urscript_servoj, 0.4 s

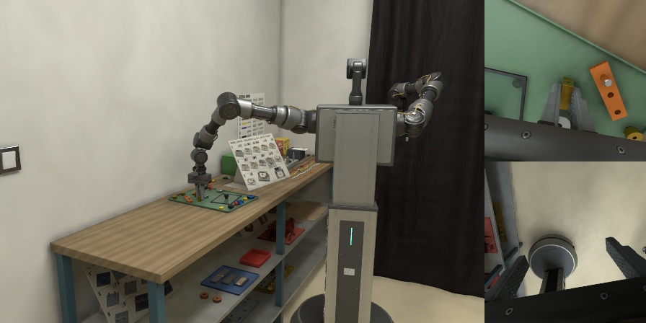R joints 124 27 -124 91 -73 29 149, 568 -273 257, 0 0 -100, 0 -100 0, 110. L joints 61 128 -123 90 -33 17 48, -80 736 26, 0 0 -100, 13 99 0, 14. Torso joints 764. Base. Camera -1923 116 612, 96 21 -20, 21 -98 0
servoj([2.1593, 0.4783, -2.1666, 1.5818, -1.2675, 0.5127, 2.5960]) # right
rq_move(0) # right
servoj([1.0699, 2.2310, -2.1549, 1.5716, -0.5801, 0.3021, 0.8393]) # left
rq_move(223) # left
set_torso([0.764])
set_base([0.000, 0.000, 0.0000])

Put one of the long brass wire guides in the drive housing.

servoj([2.1584, 0.4780, -2.1674, 1.5797, -1.2671, 0.5130, 2.5944]) # right
servoj([0.8850, 2.3305, -1.8940, 1.6791, -0.6844, 0.3702, 0.9394]) # left
rq_move(255) # left
set_base([0.000, 0.000, 0.0001])
